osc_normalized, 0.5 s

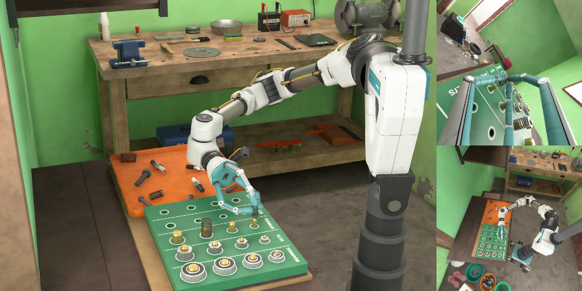R 349 97 103, -49 87 -10, 75 47 46, 9, tips 0 -13 198, 4 4 197, -12 7 199. Base. Camera 401 1334 825, 3 -91 -41, -100 -3 -1

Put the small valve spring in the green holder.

[-0.011, 0.000, -0.087, 0.052, -0.127, 0.009, 1.00, 0.000, -0.008, -0.001, 0.000, 0.000, 0.000, 0.009, 0.001, -0.008, 0.000, 0.000, 0.000]
